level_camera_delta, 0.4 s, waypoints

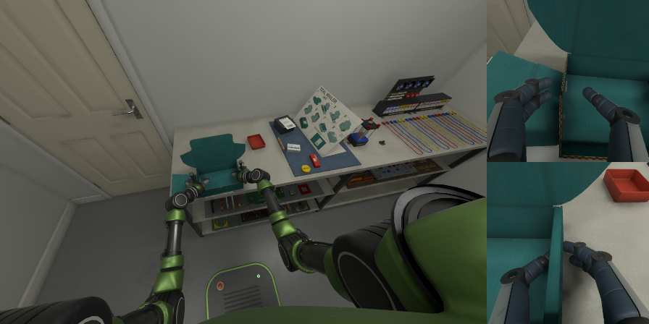R -21 815 577, -16 63 76, 95 -11 29, 10, tips 0 -23 145, 12 0 146, -12 9 144. L -250 764 473, -20 59 78, 97 0 25, 46, tips 0 32 145, 12 -31 147, -12 -31 147. Base. Head -12 52. Camera 843, 0 79 62, 100 0 0

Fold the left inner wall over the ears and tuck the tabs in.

R499509500503502499490t500508498i500492497m500500500 L461494413486498497502t500501500i500500500m500498500 B500500500 E501500
